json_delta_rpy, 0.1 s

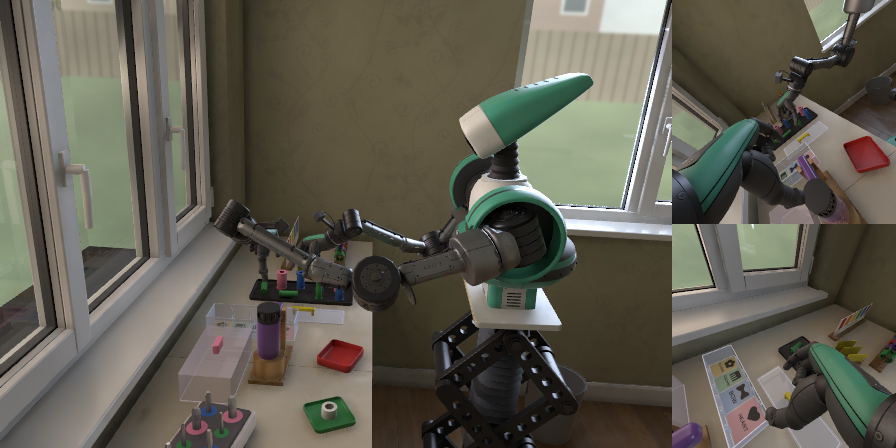R 541 -186 936, 39 32 -86, 63 -78 0, 42, tips 15 8 124, 15 85 125, 6 44 74, -10 40 66, -21 39 59. L 560 85 1061, -12 -25 -96, 10 96 -26, 54, tips 15 0 125, 15 -94 125, 6 -44 74, -10 -40 66, -22 -39 60. Base. Camera 274 1236 1563, 11 -94 -32, -99 -13 4

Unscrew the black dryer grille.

{"left": {"position": {"x": 1.1, "y": 0.3, "z": -8.3}, "rotation": {"roll": 1.9, "pitch": -1.7, "yaw": -3.0}}}
